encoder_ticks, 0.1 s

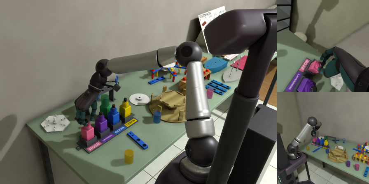R joints 35 44 60 88 -1 58 -78, 528 141 133, -1 0 -100, -1 100 0, 26, tips 15 28 124, 24 70 125, 7 69 125, -10 41 63, -21 39 57. Torso joints 606. Base. Camera -188 667 880, 53 -63 -56, -74 -67 5
2451,2549,2728,3047,2041,2702,1163,26,15,28,124,24,70,125,7,69,125,-10,41,63,-21,39,57,606,0,0,2048

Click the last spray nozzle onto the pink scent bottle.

2454,2538,2735,3039,2046,2718,1169,23,15,29,124,24,66,125,6,66,125,-10,41,64,-21,39,59,606,0,0,2048
